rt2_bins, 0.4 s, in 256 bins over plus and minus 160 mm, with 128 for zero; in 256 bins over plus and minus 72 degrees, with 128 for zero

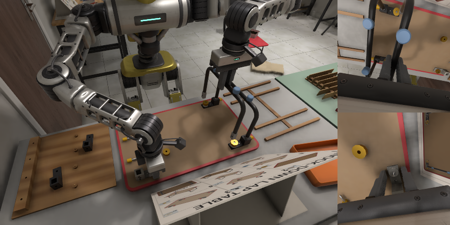R 524 -103 31, 0 0 -100, 100 6 0, 34. L 396 175 217, 0 0 -100, 6 -100 0, 13. Base. Camera 813 -124 591, -67 17 -72, 27 96 -2

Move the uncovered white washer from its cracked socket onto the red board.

0 128 128 129 128 128 127 255 128 128 128 128 128 128 255 128 128 128
